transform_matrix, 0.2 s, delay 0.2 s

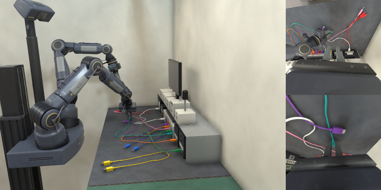R 457 256 27, 9 49 -87, -98 17 0, 11. L 398 308 273, 30 -7 -95, 20 98 -1, 18. Base. Camera 447 -1293 521, 7 97 -22, 100 -8 -4
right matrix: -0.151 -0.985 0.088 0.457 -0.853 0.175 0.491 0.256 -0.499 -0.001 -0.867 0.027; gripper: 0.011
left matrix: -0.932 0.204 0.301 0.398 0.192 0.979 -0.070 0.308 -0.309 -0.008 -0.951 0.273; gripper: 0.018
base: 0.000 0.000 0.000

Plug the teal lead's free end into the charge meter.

right matrix: -0.151 -0.985 0.086 0.398 -0.854 0.173 0.490 0.230 -0.497 0.000 -0.868 0.071; gripper: 0.000
left matrix: -0.931 0.204 0.301 0.398 0.192 0.979 -0.070 0.308 -0.309 -0.007 -0.951 0.274
